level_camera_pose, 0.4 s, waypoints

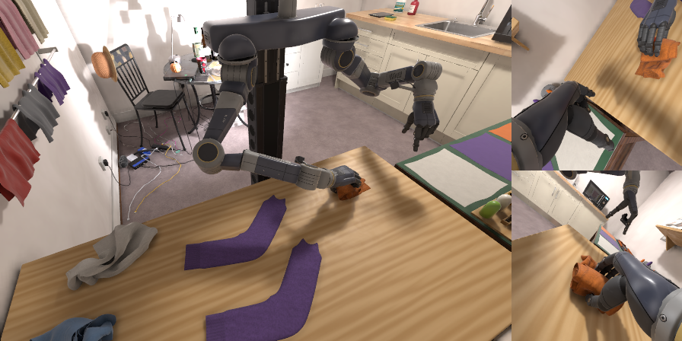R 303 642 615, 36 92 18, 82 -40 41, 46, tips 15 18 124, 21 78 126, 4 79 126, -13 78 122, -27 80 109. L 560 526 734, 0 100 0, 9 0 100, 70, tips 15 12 123, 15 -103 125, 6 -43 74, -10 -40 66, -22 -39 60. Base. Camera 1449, -2 67 74, 100 3 0
R576661404536592518582460541046t500500500i500500500m500500500r500500500l500500500 L640631433500600500509500600070t500500500i500500500m500500500r500500500l500500500 B500500500

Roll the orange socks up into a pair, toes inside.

R577661404538591519581458541026t501514498i500492499m500496499r500494500l500494500 L640631433500600500508500600070i500497499
